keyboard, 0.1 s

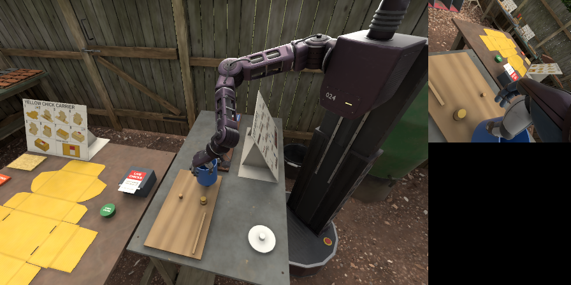R -58 578 496, 4 99 9, -100 4 0, 34, tips 13 16 104, 20 63 105, 5 62 105, -8 34 56, -18 33 50. Base. Camera 758, -2 65 76, 100 3 0

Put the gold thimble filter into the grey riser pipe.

> a2 f25 s5 q1 x1
